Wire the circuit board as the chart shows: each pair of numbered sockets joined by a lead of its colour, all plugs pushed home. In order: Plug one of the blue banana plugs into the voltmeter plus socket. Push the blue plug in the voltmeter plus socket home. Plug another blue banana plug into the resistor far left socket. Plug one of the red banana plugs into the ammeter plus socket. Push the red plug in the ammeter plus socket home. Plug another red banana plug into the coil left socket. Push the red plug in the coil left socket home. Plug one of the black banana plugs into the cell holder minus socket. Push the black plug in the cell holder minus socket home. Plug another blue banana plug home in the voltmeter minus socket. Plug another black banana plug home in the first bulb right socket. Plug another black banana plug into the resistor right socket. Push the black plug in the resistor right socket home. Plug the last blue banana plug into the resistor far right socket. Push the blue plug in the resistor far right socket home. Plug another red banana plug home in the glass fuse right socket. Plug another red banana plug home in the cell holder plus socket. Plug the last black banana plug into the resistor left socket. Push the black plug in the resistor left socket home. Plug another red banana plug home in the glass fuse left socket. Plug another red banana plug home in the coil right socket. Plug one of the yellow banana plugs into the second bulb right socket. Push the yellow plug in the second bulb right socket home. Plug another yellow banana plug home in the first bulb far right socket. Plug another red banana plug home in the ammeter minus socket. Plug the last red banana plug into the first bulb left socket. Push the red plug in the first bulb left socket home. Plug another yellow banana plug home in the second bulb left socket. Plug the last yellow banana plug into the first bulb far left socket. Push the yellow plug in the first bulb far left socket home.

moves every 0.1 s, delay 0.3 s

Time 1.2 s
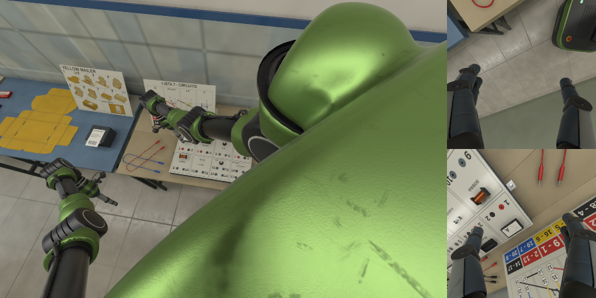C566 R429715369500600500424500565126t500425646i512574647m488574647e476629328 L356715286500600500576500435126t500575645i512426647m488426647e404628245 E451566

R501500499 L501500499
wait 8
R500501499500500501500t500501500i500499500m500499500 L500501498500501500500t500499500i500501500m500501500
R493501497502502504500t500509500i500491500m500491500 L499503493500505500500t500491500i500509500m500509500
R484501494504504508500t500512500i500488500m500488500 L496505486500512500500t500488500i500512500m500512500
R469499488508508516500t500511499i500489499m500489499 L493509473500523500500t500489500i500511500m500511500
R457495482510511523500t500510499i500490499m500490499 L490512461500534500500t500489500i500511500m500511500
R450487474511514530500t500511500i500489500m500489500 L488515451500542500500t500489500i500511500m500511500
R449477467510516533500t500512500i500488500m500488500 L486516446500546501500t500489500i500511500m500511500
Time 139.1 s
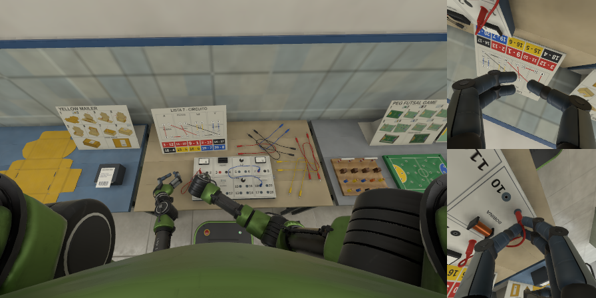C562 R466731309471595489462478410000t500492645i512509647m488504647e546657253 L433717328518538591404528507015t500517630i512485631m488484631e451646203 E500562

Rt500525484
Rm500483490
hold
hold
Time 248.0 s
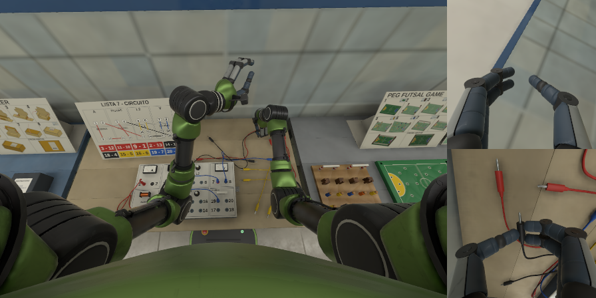C562 R545696380500600500538500408006t500488629i512512630m488511631e554652278 L519590366561484577535593492023t500521646i512480647m488481647e458651276 E500562

R467500508506455500500
R466501509506453500500
R466503509506452499500
R465504508506452498500
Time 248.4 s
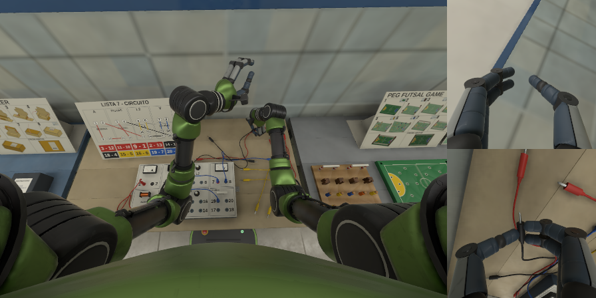C562 R539695382500600504565503424006t500488629i512512630m488511631e554651280 L519590366561484577535593492023t500521646i512480647m488481647e458651276 E500562

R464505506506452498500
R464505504505452497500
R464506503504452496500
R464507502503453495500
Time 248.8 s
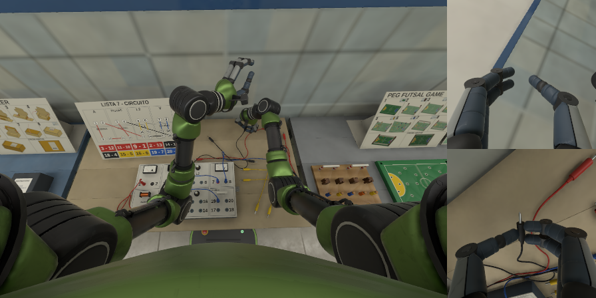C562 R528696385498599510594505468006t500488629i512512630m488511631e552648288 L519590366561484577535593492023t500521646i512480647m488481647e458651276 E500562

R465509501502455495500
R470513501502462496500
R475518500501470497500
R483521500501481498500
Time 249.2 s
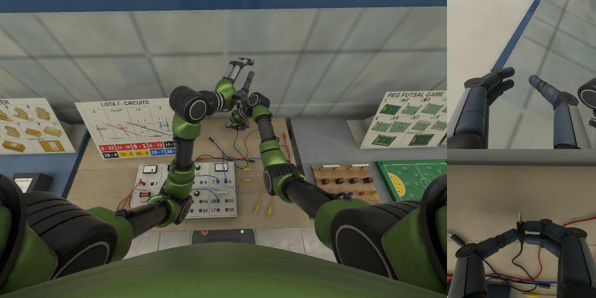C562 R516698386496599513598501521006t500488629i512512630m488511631e548642297 L519590366561484577535593492023t500521646i512480647m488481647e458651276 E500562

R490522499t500504498i500496498
R496518499t500501499i500499499m500499499
R498513499t500499500i500501500m500501500
R499507500t500498500i500502500m500502500
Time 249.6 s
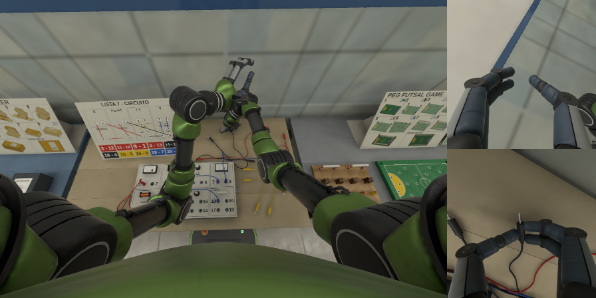C562 R507703387495599513583496555006t500488629i512512630m488511631e542635305 L519590366561484577535593492023t500521646i512480647m488481647e458651276 E500562

R500503500t500497500i500503500m500503500
R500498499t500495500i500504500m500505500
R500492499t500493501i500505500m500508500
R500480498t500493501m500506500
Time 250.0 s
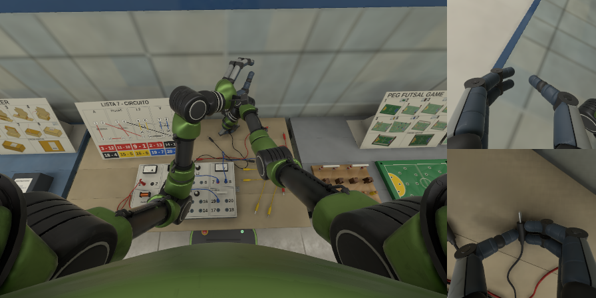C562 R506708387495599513581496558009t500487629i512513631m488512631e541634307 L519590366561484577535593492023t500521646i512480647m488481647e458651276 E500562

R497471498t500499501i500499500m500499500
R489469493499500500500t500504499i500497499m500496499
R477474487t500503500i500498500m500497500
R460486478498501500500t500502499i500498499
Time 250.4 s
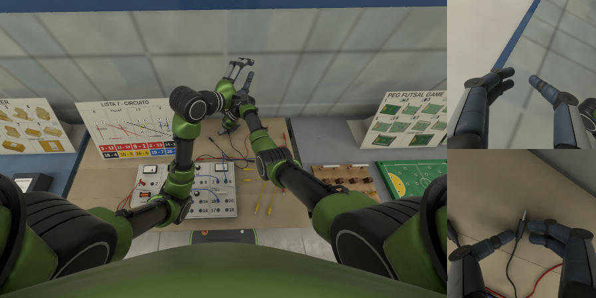C562 R506705387495599514581496558021t500480629i512518631m488519630e542634306 L519590366561484577535593492023t500521646i512480647m488481647e458651276 E500562

R447496471497501501500t500503498i500496499m500497499
R445503470497501501500t500501500i500499500m500499500
R452505473497501501500t500503499i500498499m500498499
R467504482t500499502i500502501m500501501
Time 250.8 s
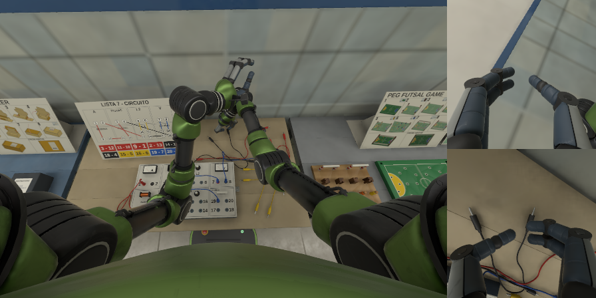C562 R500697383495599513582497558016t500483629i512516630m488516630e540636303 L519590366561484577535593492023t500521646i512480647m488481647e458651276 E500562

R481503489
hold
hold
hold
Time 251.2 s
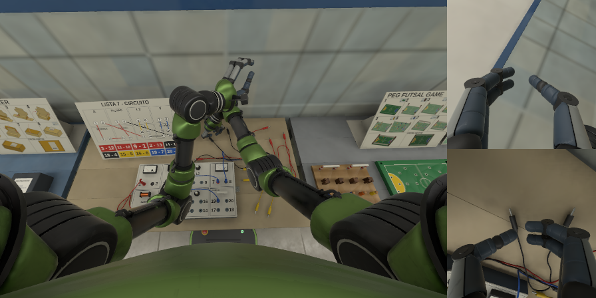C562 R484697375495599510582499557012t500485628i512514630m488514630e534638300 L519590366561484577535593492023t500521646i512480647m488481647e458651276 E500562

hold
R500504499499499500500
R499509499498497499500
R499516499497495499500
R499522498496494498500
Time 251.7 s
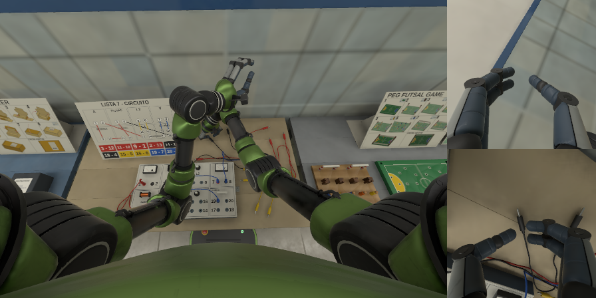C562 R482698374494599509582499557015t500484630i512515631m488515631e533638299 L519590366561484577535593492023t500521646i512480647m488481647e458651276 E500562

R499524498497495498500
R499522499
R499519499
R500515499500499500500t500504500i500496500m500496500
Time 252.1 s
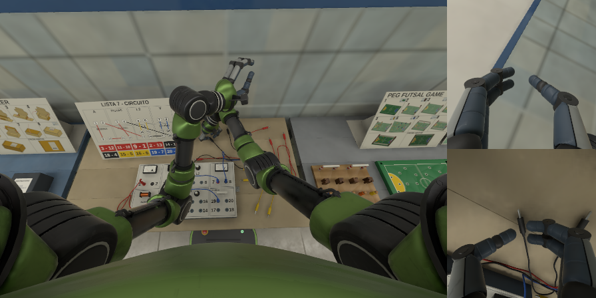C562 R482702374495600506580500560015t500484630i512515631m488515631e532635302 L519590366561484577535593492023t500521646i512480647m488481647e458651276 E500562

R500511499t500505500i500495500m500495500
Ri500495500m500495500
Rt500499501i500499500m500500501
R502507499t500501500i500498499m500499500
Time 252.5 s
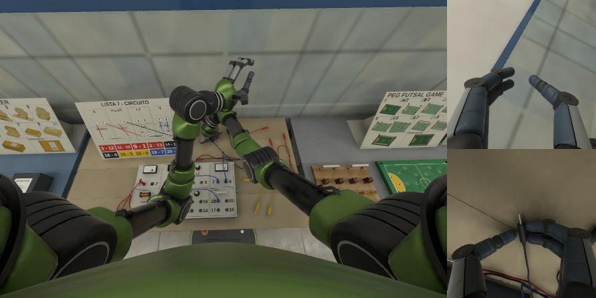C562 R481708374496600504578500562013t500485629i512515631m488515631e530633305 L519590366561484577535593492023t500521646i512480647m488481647e458651276 E500562

R502502499t500503499i500497498m500497499
R502495499t500505498i500496497m500496498
R502483498500501500500
R503470497499502500500t500505498i500496498
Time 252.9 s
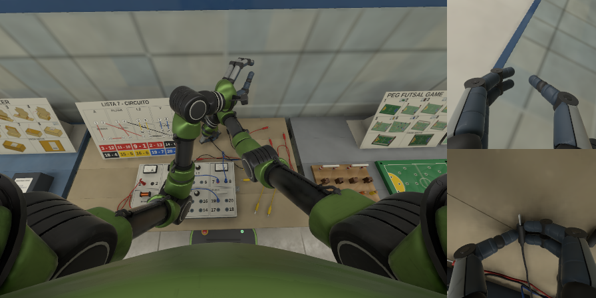C562 R481708374496600504578501563008t500487628i512512631m488512630e530632306 L519590366561484577535593492023t500521646i512480647m488481647e458651276 E500562

R509461492497506499500
R517460487495512498500
R527463481491519497500
R535468475488525496500
